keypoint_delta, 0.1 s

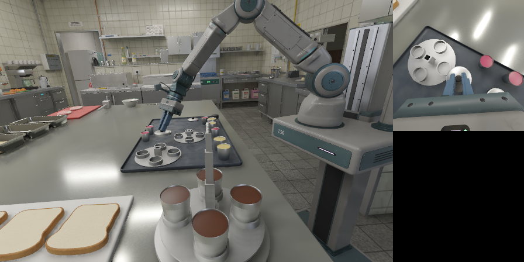R -155 246 754, -42 85 -33, -62 0 79, 14. Camera 1170, -2 33 94, 100 5 0

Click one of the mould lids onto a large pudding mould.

R506478459501499502515500478
